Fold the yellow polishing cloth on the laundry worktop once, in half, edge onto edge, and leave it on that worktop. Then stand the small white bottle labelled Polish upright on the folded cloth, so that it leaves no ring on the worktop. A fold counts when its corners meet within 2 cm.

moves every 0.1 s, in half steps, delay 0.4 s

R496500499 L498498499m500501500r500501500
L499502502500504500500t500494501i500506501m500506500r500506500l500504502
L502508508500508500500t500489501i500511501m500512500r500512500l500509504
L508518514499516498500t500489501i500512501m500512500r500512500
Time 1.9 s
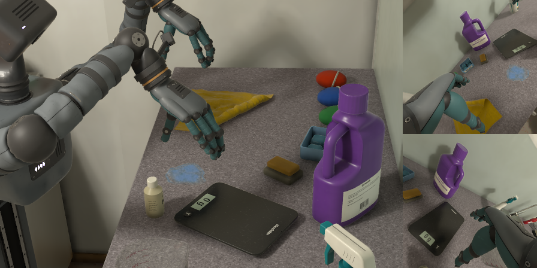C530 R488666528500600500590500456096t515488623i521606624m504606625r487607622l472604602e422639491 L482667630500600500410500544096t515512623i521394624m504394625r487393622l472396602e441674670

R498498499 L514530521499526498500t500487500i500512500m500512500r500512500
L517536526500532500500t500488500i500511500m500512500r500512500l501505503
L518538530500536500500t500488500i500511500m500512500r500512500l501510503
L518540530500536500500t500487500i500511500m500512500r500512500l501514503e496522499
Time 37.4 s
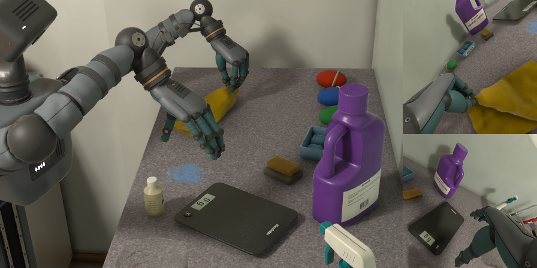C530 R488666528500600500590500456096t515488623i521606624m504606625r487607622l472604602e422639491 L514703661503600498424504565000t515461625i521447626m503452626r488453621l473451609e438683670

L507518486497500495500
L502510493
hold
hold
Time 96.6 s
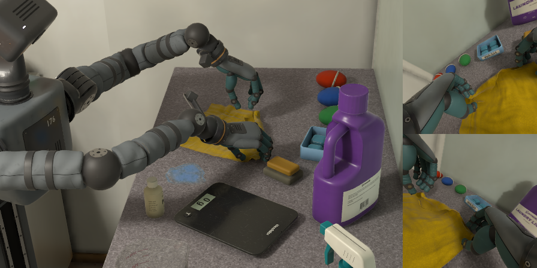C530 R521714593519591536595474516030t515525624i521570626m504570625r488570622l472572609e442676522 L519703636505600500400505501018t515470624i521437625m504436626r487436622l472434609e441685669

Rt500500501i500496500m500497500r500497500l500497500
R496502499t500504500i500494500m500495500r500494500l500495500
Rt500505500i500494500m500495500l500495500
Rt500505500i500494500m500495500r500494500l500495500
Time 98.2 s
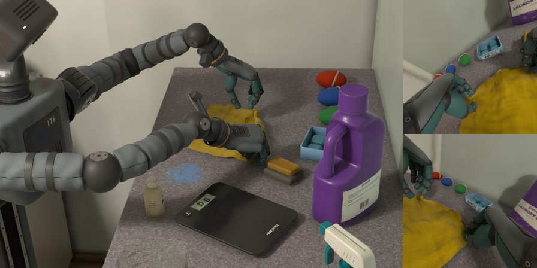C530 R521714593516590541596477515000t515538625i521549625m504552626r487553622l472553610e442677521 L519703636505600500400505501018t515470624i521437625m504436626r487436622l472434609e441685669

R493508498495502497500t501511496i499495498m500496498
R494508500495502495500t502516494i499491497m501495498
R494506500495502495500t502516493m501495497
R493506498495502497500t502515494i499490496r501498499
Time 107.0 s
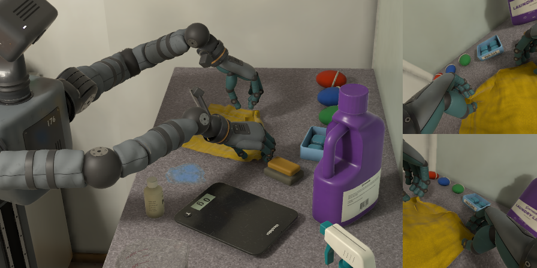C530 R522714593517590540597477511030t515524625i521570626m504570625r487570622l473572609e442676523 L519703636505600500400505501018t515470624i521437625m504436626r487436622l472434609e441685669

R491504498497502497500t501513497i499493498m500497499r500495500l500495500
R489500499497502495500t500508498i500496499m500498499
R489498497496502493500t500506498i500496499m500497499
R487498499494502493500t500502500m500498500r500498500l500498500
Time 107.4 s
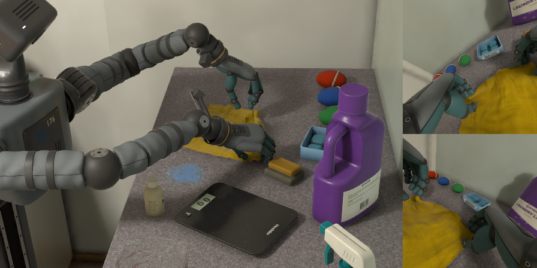C530 R522714593517590540597477511026t516527624i521568626m504568625r487568622l473570609e442676523 L519703636505600500400505501018t515470624i521437625m504436626r487436622l472434609e441685669

R487500499494502493500t500502500
R487500499494502491500t499492503i500503501m500501501r500497500
R489500499493502489500t499496503i500500502m500497501r500494500l500496500
R489500499495502489500l500496500
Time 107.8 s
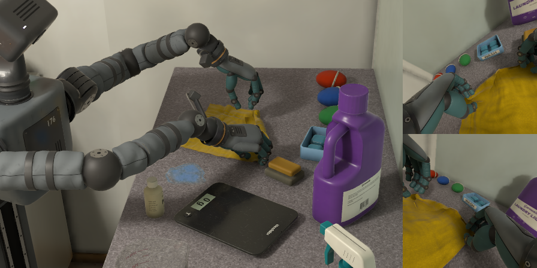C530 R520715593521591536596474510010t516539621i521561624m504565624r487563622l473565609e442676521 L519703636505600500400505501018t515470624i521437625m504436626r487436622l472434609e441685669

R487502499495502491500t499500501i500497500m500496500r500494500l500496500
R487502499496502493500t499502501i500494500m500495500r500494500l500496500
R490502501497500497500t499502501i500494500m500495500r500494500l500496500
R494502500498500499500t499502501m500495500r500494499l500495500
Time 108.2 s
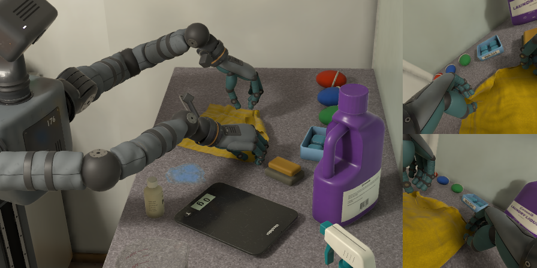C530 R519715593527591532594468510013t516536623i521563625m504565625r487560622l473563609e442675520 L519703636505600500400505501018t515470624i521437625m504436626r487436622l472434609e441685669

Rt499503501i500494500m500495500r500495499l500495500
Rt499504500i500494500m500495500l500495500
Rt500504500i500493499m500495500r500498500l500495500
Rt500504500i500493498m500495500l500496500
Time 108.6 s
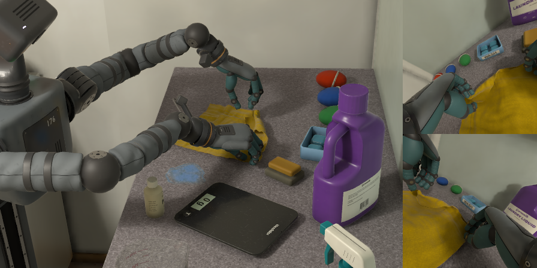C530 R517715593532590529593464510001t516541624i521556626m504558625r487551622l473557609e442675519 L519703636505600500400505501018t515470624i521437625m504436626r487436622l472434609e441685669

Rm500495500
Ri499496499m500497500
Rt500509497i499491497m501497499
Rt501514495i498488496m501496498 L496500499
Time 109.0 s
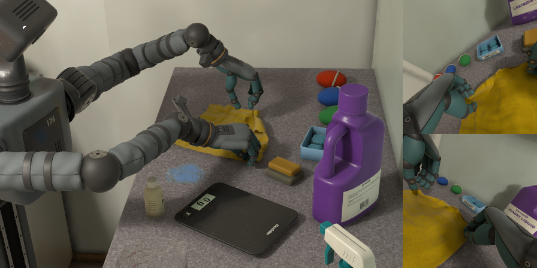C530 R517715593533590528593463510000t515543625i521553626m504553625r487548622l472551609e442675519 L519703636505600500400505501018t515470624i521437625m504436626r487436622l472434609e441685669

Rt502518493i498487495m501495497 L496514499
L496530499
Rt502517494 L498538499
L498538501
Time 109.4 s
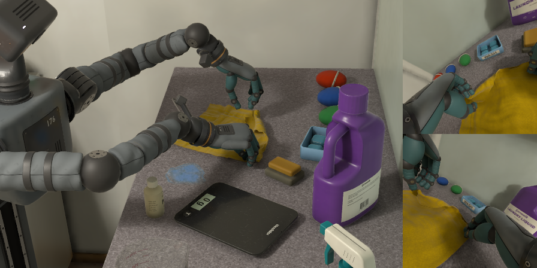C530 R517715593533590528593463510000t515544625i522552626m504550626r487548622l472549609e442675519 L519703636505600500400505501018t515470624i521437625m504436626r487436622l472434609e441685669

Ri499487495 L496532499
L496526499
L498514499
hold
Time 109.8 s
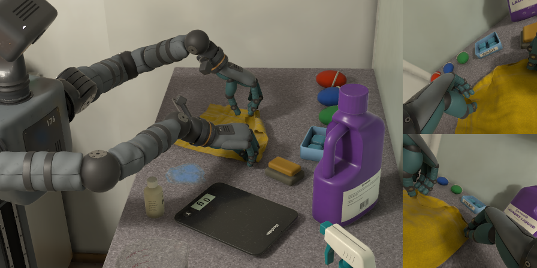C530 R517715593533590528593463510000t514545625i521552626m504549625r487548622l472549609e442675519 L519710636505600500400505501018t515470624i521437625m504436626r487436622l472434609e439688669

hold
hold
L496492501
L497486503
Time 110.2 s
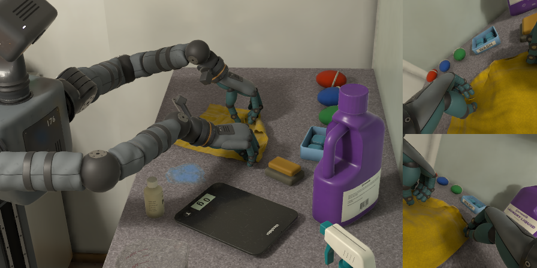C530 R517715593533590528593463510000t515545625i523551626m504549625r487548622l472549609e442675519 L519715636505600500400505501018t515470624i521437625m504436626r487436622l472434609e437690669

L498490507
L498496509
L498504507
L497508503
L496508501
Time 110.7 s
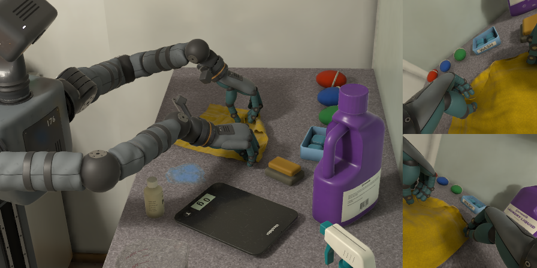C530 R517715593533590528593463510000t515545625i523551626m504549625r487548622l472549609e442675519 L519713637505600500400505501018t515470624i521437625m504436626r487436622l472434609e438690669

L498504499
hold
hold
Lt500497500i500503500m500503500r500504500l500503500
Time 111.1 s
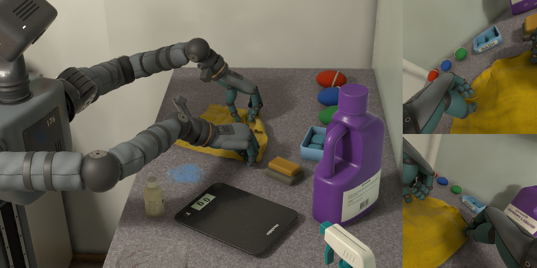C530 R517715593533590528593463510000t515545625i523551626m504549625r487548622l472549609e442675519 L519714638505600500400505501018t515470624i521437625m504436626r487436622l472434609e437690669

Lt500495500i500505500m500506500r500506500l500505500
Lt500495500i500505500l500505500
Lt500495500i500505500m500506500r500506500l500505500
Lt500495500i500505500m500506500r500506500l500505500
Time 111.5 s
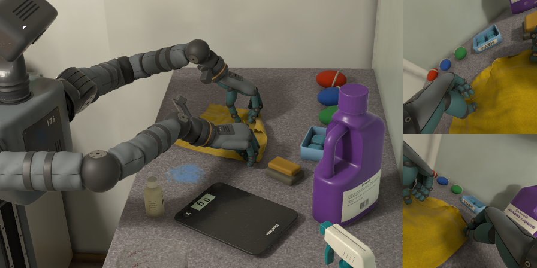C530 R517715593533590528593463510000t515545625i523551626m504549625r487548622l472549609e442675519 L519715638505600500400505501017t515469624i521437625m504437626r487437622l472434609e437691669

Lt500495500i500505500m500506500r500506500l500505500
Lt500495500i500506500m500506500r500506499l500505500
Lt500495500i500506500m500506500r500506499l500505500
Lt500494500i500506499m500506500r500505500l500505500
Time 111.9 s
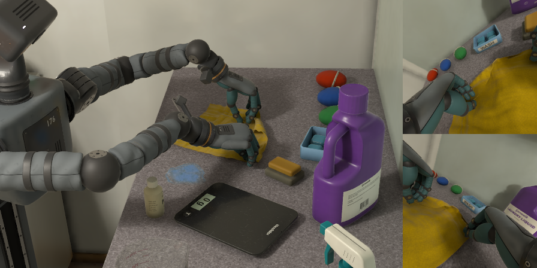C530 R517715593533590528593463510000t515545625i523551626m504549625r487548622l472549609e442675519 L519715638505600500400505501004t515463625i521444626m504444626r487444622l472441609e437691669

Li500506498l501506500
Li500503499m500502499
Lt501491497i499506498m501503498
Lt501486494i498509496m501504497
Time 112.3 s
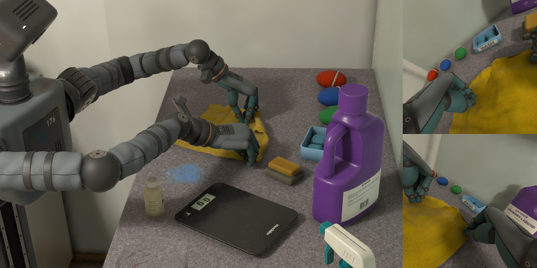C530 R517715593533590528593463510000t515545625i523551626m504549625r487548622l472549609e442675519 L519715638505600500400505501000t515459625i521449626m504451626r487451621l472447609e437691669

Lt502482493i498512495m501506497
hold
hold
L499486498
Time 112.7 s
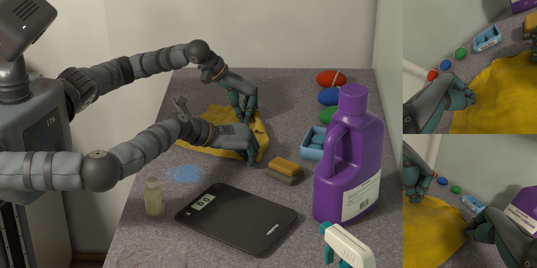C530 R517715593533590528593463510000t515545625i523551626m504549625r487548622l472549609e442675519 L519715638505600500400505501000t515458625i522449626m504452626r487453622l473451609e437691669

L503474497m500505497
L507470496
L506472498
L502482499
L499492498
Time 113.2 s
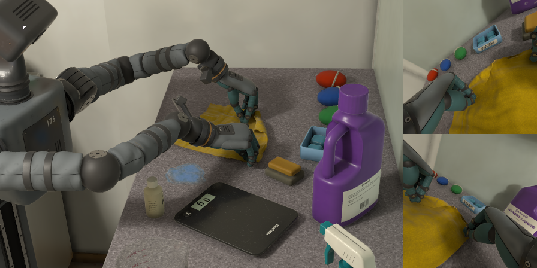C530 R517715593533590528593463510000t515545625i523551626m504549625r487548622l472549609e442675519 L519714638505600500400505501000t514456625i521449626m504452626r487453622l473452609e437690669

L498498499
Lt501501500i499500500m501497500r500496500l500496500
hold
Lt501500500
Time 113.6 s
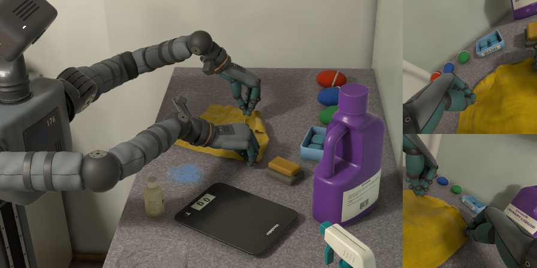C530 R517715593533590528593463510000t515545625i523551626m504549625r487548622l472549609e442675519 L521709638505600500400505501000t514456625i521449626m503453626r487453622l473452609e440687669

Lt501495498i500503498m500500499
Lt501496499i500503499
hold
Lt501495499i500504499
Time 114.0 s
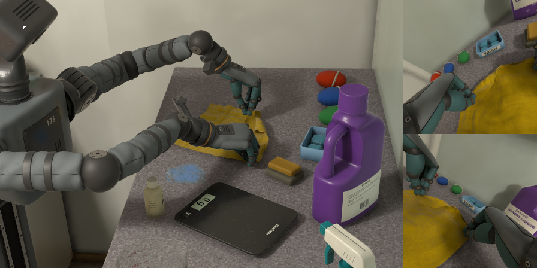C530 R517715593533590528593463510000t515545625i523551626m504549625r487548622l472549609e442675519 L521709638505600500400505501000t514458625i521448626m504450626r487450622l473449609e440687669

Lt501496499
Lt501497499i500503499
hold
Li499503499
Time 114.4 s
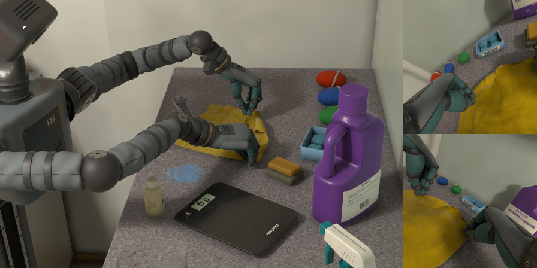C530 R517715593533590528593463510000t515545625i523551626m504549625r487548622l472549609e442675519 L521709638505600500400505501000t515457625i521448626m504450625r487449622l473448609e440687669

hold
Lt501496499
hold
hold
Lt500497499i500503499
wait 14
L496496499499508504500
L496494499500514508500t500501499i500499500m500498500r500497500l499497500
L494492500502510506500t500509500i500491501m500492501r500492500l499491500
L493492498501504502500t500515500i501486500m500489501r500490499l499488500
L493492498t500515500i500487500m500486500r500487500l500490500
Li500491499l500492500
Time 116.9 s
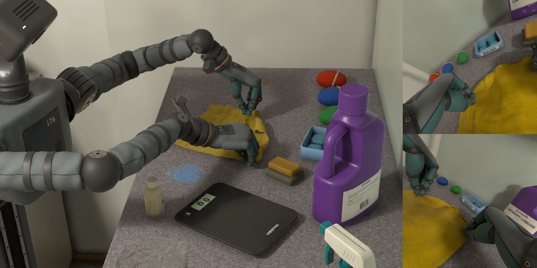C530 R517715593533590528593463510000t515545625i523551626m504549625r487548622l472549609e442675519 L521708638502600500400502506000t514458625i521448626m504449625r487448622l473447609e441686669

Ll501494500
Lt501501500i499499499
Lm500499500r500499500
hold
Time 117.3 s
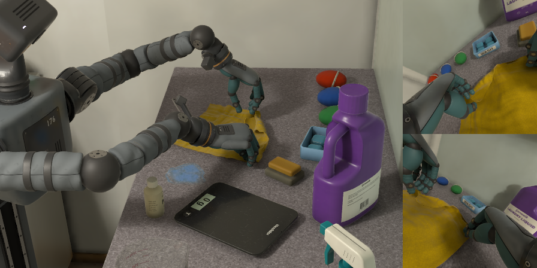C530 R517715593533590528593463510000t515545625i523551626m504549625r487548622l472549609e442675519 L520707638501600500400501508023t514472624i522434626m504436625r487435622l472435609e441686669

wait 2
L499506498500508500500t500498500r500501500l500501500
L502514499499516498500t500494499i500502500m500501500
L504524499499520498500t500499500i501500500m500501500
L505530497499520498500t500494499i500503500m500502500
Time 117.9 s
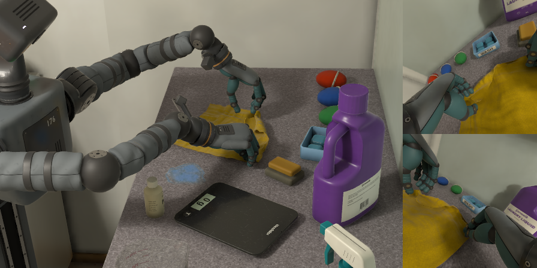C530 R517715593533590528593463510000t515545625i523551626m504549625r487548622l472549609e442675519 L520707638501600500400501508026t515473624i521433625m504433625r487433622l473431609e441686669

L503528497499512498500t500502500i500501500m500501500
L499522498
L498512499t500503501
hold
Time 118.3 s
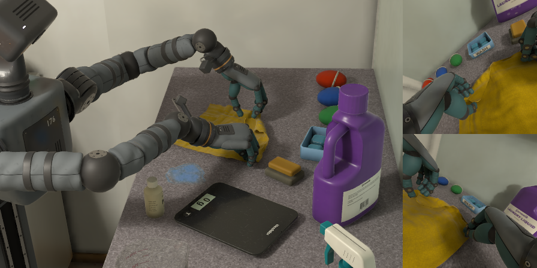C530 R517715593533590528593463510000t515545625i523551626m504549625r487548622l472549609e442675519 L521712637502600499402502521021t515470624i521434625m504434625r487434622l473432609e440688669

hold
hold
L498500499502502506500
L498500499503502510500t500497500i500502500m500502500r500503500l500503500
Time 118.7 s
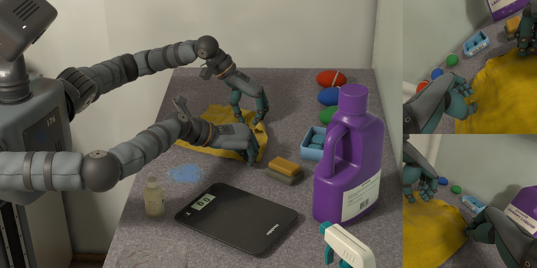C530 R517715593533590528593463510000t515545625i523551626m504549625r487548622l472549609e442675519 L522715637502600499403502523022t515472624i521435625m504435625r487434622l473432609e439689669

L498498499502500508500t500495500i500504500m500504500r500506500l500505500
Lt500494500l500505500
Lt500495500i500504500m500504500r500506500l500505500
Lt500495500i500504500m500504500r500506500l500505500
Lt500495499i500504500m500504500r500506500l500505500
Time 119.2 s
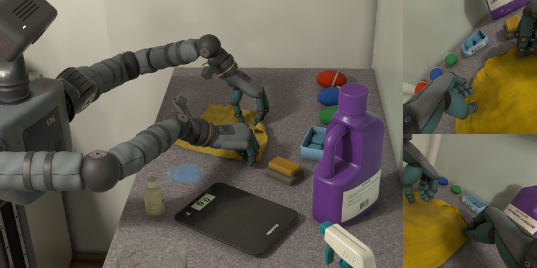C530 R517715593533590528593463510000t515545625i523551626m504549625r487548622l472549609e442675519 L522715637499600500403499524021t515471625i521435625m504435625r487434622l473432609e441687669

Lt500495500i500505500m500504501r500506500l500506500
Lt500495500i500505500m500504501r500506500l500506500
Li500505500m500504500r500506500l500506500
Lt500495500i500505500m500505500r500506499l500506500
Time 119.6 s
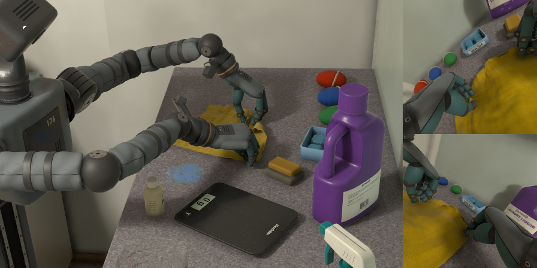C530 R517715593533590528593463510000t515545625i523551626m504549625r487548622l472549609e442675519 L522715637497600501403497523008t515464625i521441625m504441625r487443622l472440609e441686669

Lt500494500i500506500m500505500l500505500
Li500507499m500505500
hold
Lt501488496i499508497m500504498
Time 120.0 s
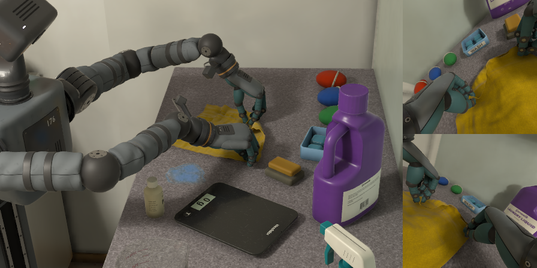C530 R517715593533590528593463510000t515545625i523551626m504549625r487548622l472549609e442675519 L522715637497600501403497523000t515460625i521445626m504446625r487450622l472447610e441686669

Lt501482494i499510496m500505498
Lt502478492i499512495m501506497
hold
Lt502477493m501506498
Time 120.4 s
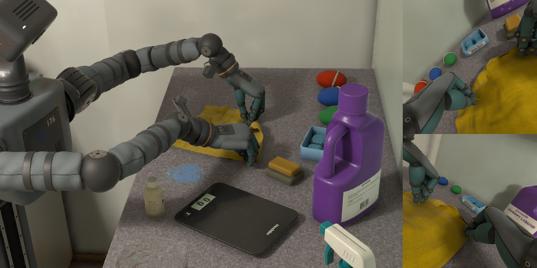C530 R517715593533590528593463510000t515545625i523551626m504549625r487548622l472549609e442675519 L522715637497600501403497523000t515460626i522448626m504450626r487453621l472451610e441686669

hold
hold
Li497510496
L499494498499498498500
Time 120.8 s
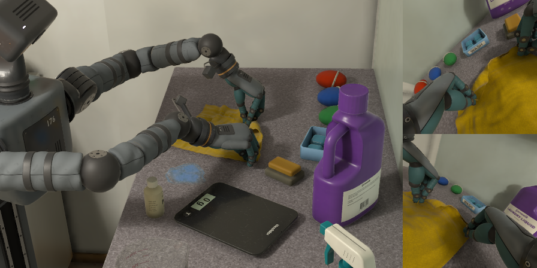C530 R517715593533590528593463510000t515545625i523551626m504549625r487548622l472549609e442675519 L522715637497600501403497523000t515460626i523451625m504451626r487453621l472451610e441686669

L502482499498496494500
L504470499500496492500
L506466498500496492500
L505472497498498494500
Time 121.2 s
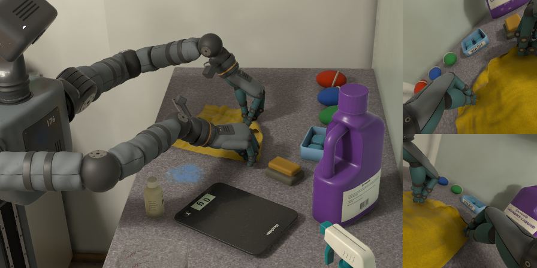C530 R517715593533590528593463510000t515545625i523551626m504549625r487548622l472549609e442675519 L522715637497600500403497523000t514459626i522451625m504451626r487453621l472451610e441686669

L499486498499498496500
L498496499
hold
hold
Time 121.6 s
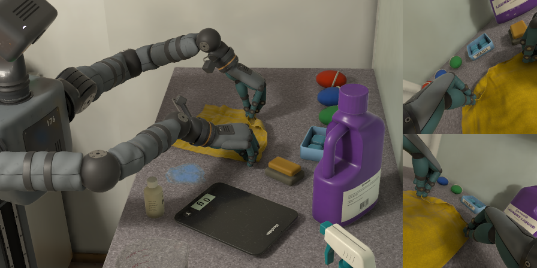C530 R517715593533590528593463510000t515545625i523551626m504549625r487548622l472549609e442675519 L524709637503600500402503520000t514459626i522450625m504452626r487453621l472451610e442685668

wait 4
L506488500500496500500
L519476501500490500500
L536468503500484500500
L547466506500482500500
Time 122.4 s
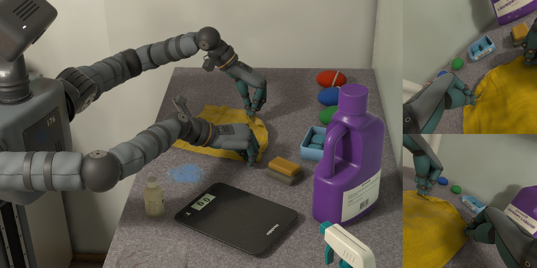C530 R517715593533590528593463510000t515545625i523551626m504549625r487548622l472549609e442675519 L524709637503600500402503519000t514459626i522450625m504452626r487453621l472451610e442685668

L543474507500484500500
L530484504499488498500
L515492502
hold
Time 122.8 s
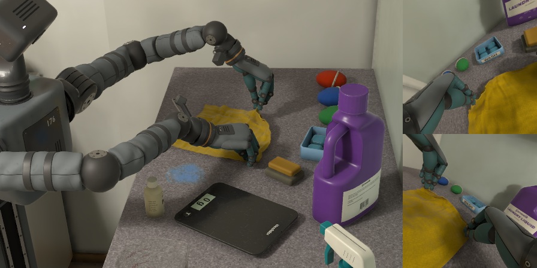C530 R517715593533590528593463510000t515545625i523551626m504549625r487548622l472549609e442675519 L532703638503600500400503509000t514459626i522450625m504452626r487453621l472451610e447675667

hold
hold
hold
R498502499i497488495
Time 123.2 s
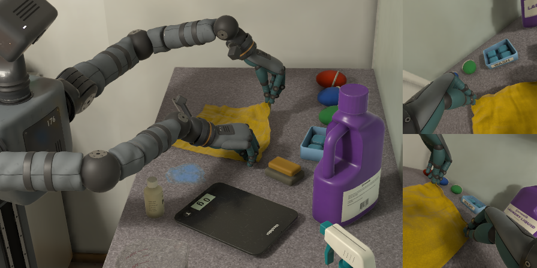C530 R517715593533590528593463510000t515545625i523551626m504549625r487547622l472549609e442675519 L536701639503600500400503504000t514459626i522450625m504452626r487453621l472451610e450670665

R499502498502500501500t501507497i498496498m500502499r500505501l498506501
R501500498503498505500t501490500i499509500m499513500r499517501l498515501
R504500499504498507500t500478500i500518500m500518501r499520501l499522501
R504498501506498509500t501480500i500518500m500521502r500517500l501517500
R502500499506498509500t500477499i499514499m500513500r501509499
R504502499506498509500t499480499m500506499r501507499l502506499
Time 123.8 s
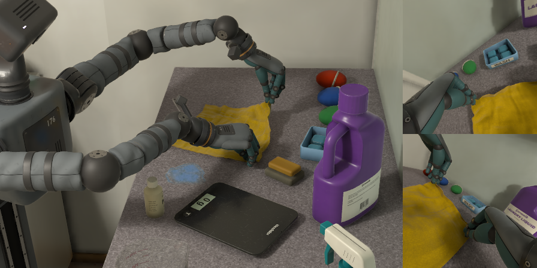C530 R518715593532590529593464510000t515545625i522553626m504551625r488548621l472551610e442675519 L536701639504600500400504504000t514459626i522450625m504452626r487453621l472451610e450670665

R504502499507498511500t498481499l501504499
R502502499506498509500t498484500r500503500
R502502499506498507500t498487501 L496498499
R502502499506498507500t498490502 L487488499501504498500
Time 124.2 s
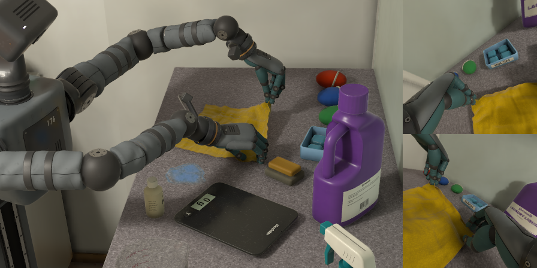C530 R519715593526591533595469510027t517529623i521571626m504572626r487568622l472571610e442675520 L536701639504600500400504504000t514459626i522450625m504452626r487453621l472451610e450671665

R502502499505498505500 L479478499500508494500
R502504499503498503500t497494502 L471468499498512492500
R502504499t497496502 L467464499499516490500
R502506499501500502500t497498501 L464466497499518490500
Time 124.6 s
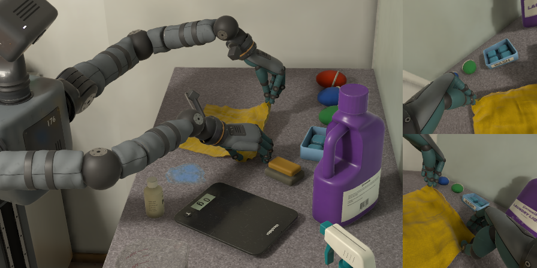C530 R521714593520591538596475510039t516518622i521572625m504572625r487572621l473574609e442675522 L536701639504600500400504505000t514459626i522450625m504452626r487453621l472451610e450671665

R502506499502500501500t497500501 L465474499498516492500
R499508498502500501500t497502501 L469480500498514494500e485518506
Rt498503501 L475484498500512494500
Rt498504500 L483490498
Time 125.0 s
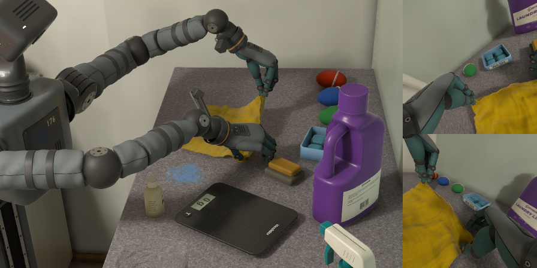C530 R522714593517590540597477510042t516515624i521572625m504572625r487572621l473574609e442675523 L531695639510600499401510513000t514459626i522450625m504452626r487453621l472451610e447677667

Rt498505500
R500508500t498506499
Rt498507499
hold
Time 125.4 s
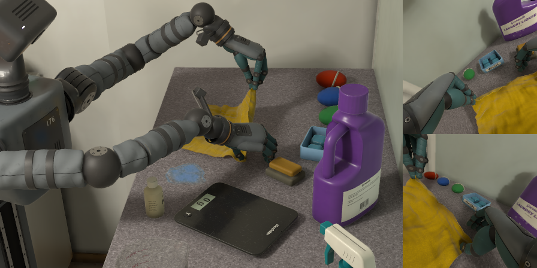C530 R522714593515590541597479510042t515515625i521572625m504572625r487572621l473574609e442676524 L525690639515599497404515524000t514459626i522451625m504452626r487453621l472451610e443682668

Rt497505499
L498498499500502500500
hold
Rt498501500
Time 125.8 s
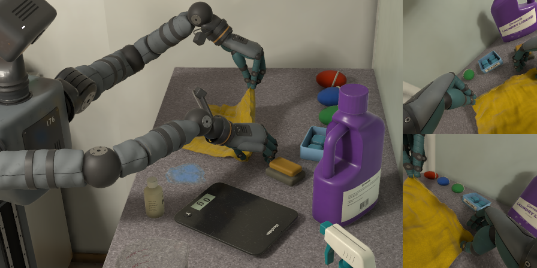C530 R522714593515590541597479510036t515521625i521572625m504572625r487572621l473574609e442676524 L525690639515599497404516524000t514459626i522451625m504452626r487453621l472451610e443682668

Rt498500500
Rt499501500m500499500r500499500l500498500
R495502497499500498500t500501500r500495500l500495500
R495502497497500497500t501506499i500498500
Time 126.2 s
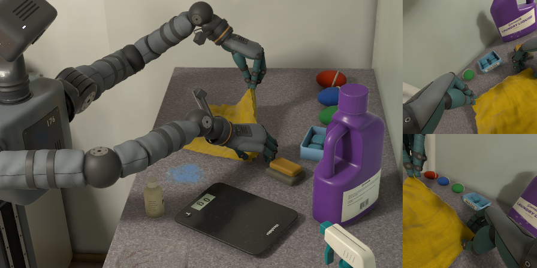C530 R522714593515590541597479510033t514524624i521572625m504572625r487572621l473574609e442676524 L525690639515599497404515525000t514459626i522451625m504452626r487453621l472451610e443682668

R495502497497502497500t501510498i500495499m500498499
R494502500497502497500t501511497i500495499m500497499
R492500500497500495500i500495499m500497499r500499500l500498500
R491498498495500495500t500503500i500498500m500498500r500498500
R489498499497502495500t500502500i500498500m500498500l500498500
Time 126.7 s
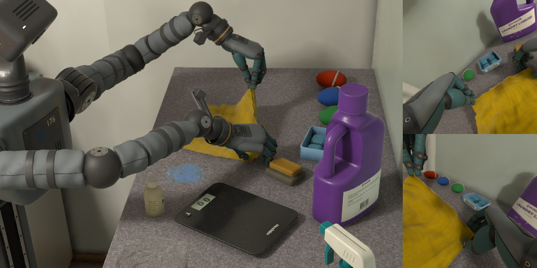C530 R522715593517590539597478510027t516529623i521570625m504571625r487568621l473570609e442676523 L525690639515599497404515525000t514459626i522451625m504452626r487453621l472451610e443682668

R489500499496502493500t499491503i500503501m500501501r500499500
R491500498496502493500t499496502i500499501m500497501r500496500l500495500
R492498500494502493500t499497502m500497501r500496500
R492502500494502493500t499500501m500496500r500496500l500495500
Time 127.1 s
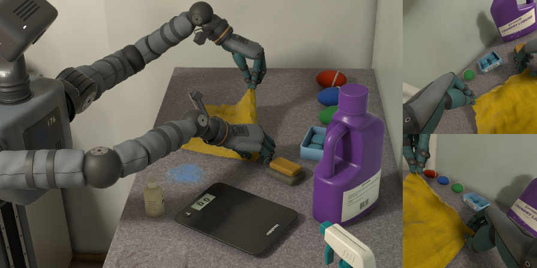C530 R521715593520591537596475510016t516536622i521566624m504568624r487566621l473568609e442675523 L525690639515599497404515525000t514459626i522451625m504452626r487453621l472451610e443682668

R492502500496500493500t499501501i500496500m500495500r500495500l500495500
R492502500497500495500t499501501i500496500m500495500l500495500
R492502500495502495500t499502501i500496500m500495500r500495500l500495500e500514506
Rt499502500i500496500m500495500r500495500l500495500
